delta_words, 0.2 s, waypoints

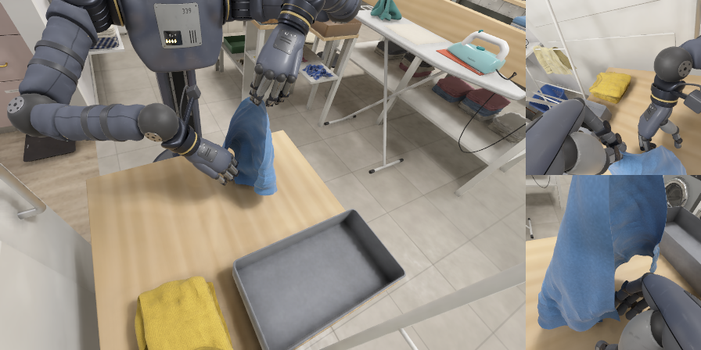R -57 504 433, 2 91 42, 94 12 -31, 42, tips 15 18 124, 21 76 125, 4 75 125, -12 76 121, -28 78 109. L 21 287 441, -19 98 8, 24 -4 97, 0, tips 13 -43 124, 22 -47 125, 8 -51 126, -13 -47 122, -27 -48 109. Base. Camera 1389, 9 77 63, 99 -12 0

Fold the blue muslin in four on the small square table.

R right 1 down 1 close 5t500504500i500496500m500497500r500496500l500495500 L right 0 tipaway 0t508459475i496522488m497513493r500500500l500499500 B500500500
